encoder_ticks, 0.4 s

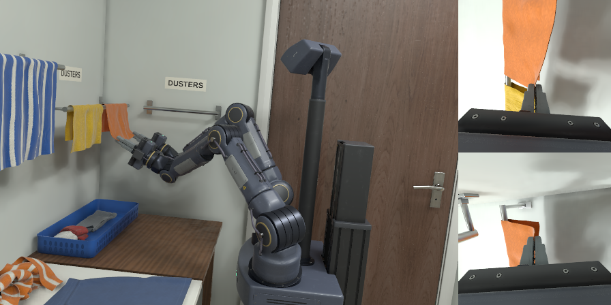R joints -7 30 -28 99 -16 -66 98, 659 -351 354, 91 -7 41, 41 0 -91, 2. L joints -52 65 -18 69 -138 69 52, 657 -153 354, 90 1 44, 44 0 -90, 2. Torso joints 421. Base. Camera 131 1373 552, 8 -99 -13, -99 -9 8
1970,2387,1727,3178,1871,1291,3166,2,1457,2787,1841,2836,472,2828,2641,2,421,0,0,2048

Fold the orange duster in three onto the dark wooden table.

1937,2270,1713,3262,1816,1434,3155,0,1422,2697,1882,2928,565,2778,2562,0,420,0,0,2048
